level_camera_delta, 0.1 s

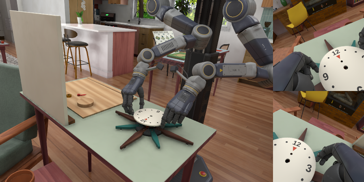R 23 377 741, 19 97 -16, -70 2 -72, 46, tips 15 16 125, 24 77 125, 6 77 125, -9 40 66, -21 39 59. L 142 377 653, -22 96 15, 58 1 82, 29, tips 15 -16 124, 15 -77 125, 7 -44 75, -10 -40 66, -22 -39 60. Base. Camera 1217, 2 37 93, 100 -6 0

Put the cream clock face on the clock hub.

R500502499500500500499t502501500i500499500m501500500r500500500l500500500 L499501502500500500499t502499500i500501500m500500500r500500499l500500500 B500500500
